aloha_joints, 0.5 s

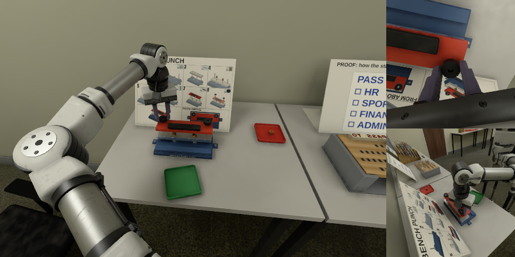R joints -58 100 80 81 82 101 132, 792 165 113, 0 0 -100, -39 92 0, 31. Torso joints 494. Base. Head 5 40. Camera 255 7 515, 76 6 -64, 8 -100 0
[-1.010, 1.743, 1.397, 1.412, 1.424, 1.766, 2.308, 0.28, 0.494, 0.000, 0.000, 0.000, 0.080, 0.699]

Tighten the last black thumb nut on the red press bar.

[-1.012, 1.748, 1.404, 1.411, 1.418, 1.760, 2.206, 0.42, 0.494, 0.000, 0.000, 0.000, 0.079, 0.699]
